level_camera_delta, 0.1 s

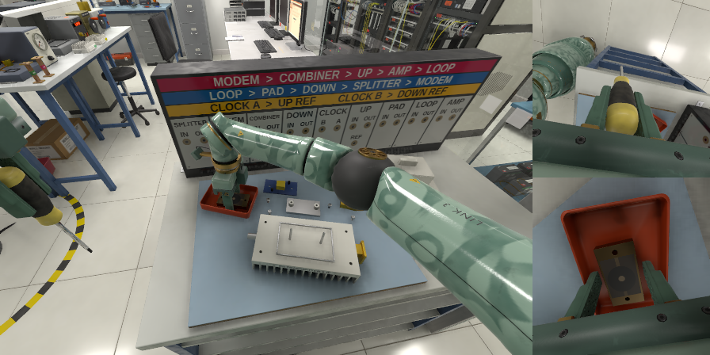R -93 462 391, 0 100 -1, 17 1 99, 56. L -327 228 194, 0 100 0, -16 1 99, 29. Base. Head -7 44. Camera 492, 0 70 72, 100 0 0

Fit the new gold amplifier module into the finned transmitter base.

R501499500 L500500500500500500471 B500500500
